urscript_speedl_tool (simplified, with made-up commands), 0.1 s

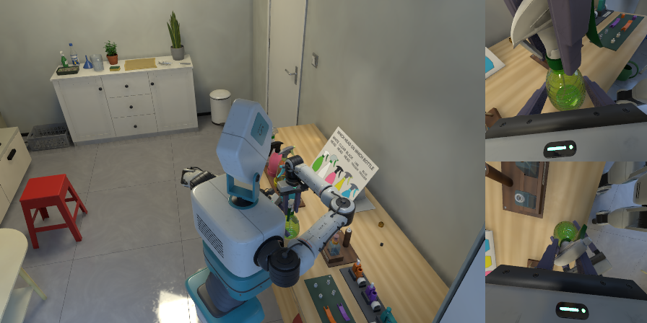R 198 1085 1168, 0 100 0, -96 0 -29, 40. L 207 1184 1160, 69 60 -40, -51 0 -86, 85. Base. Camera 1239, -1 57 82, 100 2 0

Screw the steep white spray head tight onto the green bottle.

right: speedl(in_tool([0.000, 0.000, 0.000, 0.00, 0.00, 0.00]), a=5)
right: rq_move(191)
left: speedl(in_tool([0.000, 0.000, 0.000, 0.00, 0.00, 0.00]), a=5)
left: rq_move(96)
set_base([0.000, 0.000, 0.00])
